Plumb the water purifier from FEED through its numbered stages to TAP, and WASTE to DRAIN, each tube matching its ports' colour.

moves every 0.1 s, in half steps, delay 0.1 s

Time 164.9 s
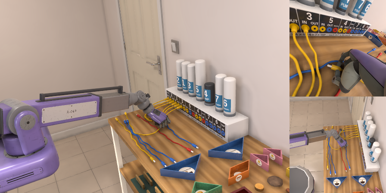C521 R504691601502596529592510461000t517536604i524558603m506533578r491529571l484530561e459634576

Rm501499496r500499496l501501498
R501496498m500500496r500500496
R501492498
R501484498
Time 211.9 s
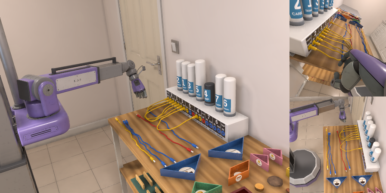C521 R482674674523595521524515404006t517530605i518566605m506536587r491532578l482532570e445619669

hold
R501498485500504500500
R502498467500508500500
R504498438500516500500
R505498412500522500500
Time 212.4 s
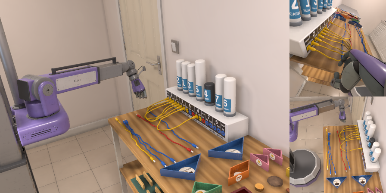C521 R483674670524595520521515403006t517530605i518566605m506536587r491532578l482532570e446619665

R507498385500530500500
R505498367498534499500
R504498358498538499500
R503498356498540499500
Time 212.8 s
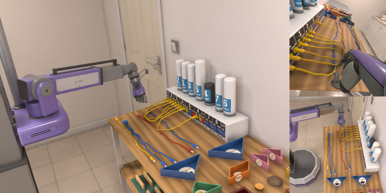C521 R484674648527595515502515401006t517530605i518566605m506536587r491532578l482532570e449619648

R501498355498540499500
R501498355497540501500
R499500354497540501500
R501500355497540501500
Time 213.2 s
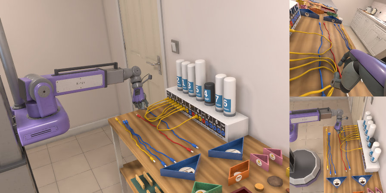C521 R484674624530595508479515403006t517530604i518566605m506536587r491532578l482532570e452619632

R501500355496540500500
R501498355496540500500
R501500355496540500500
R503500356497540501500
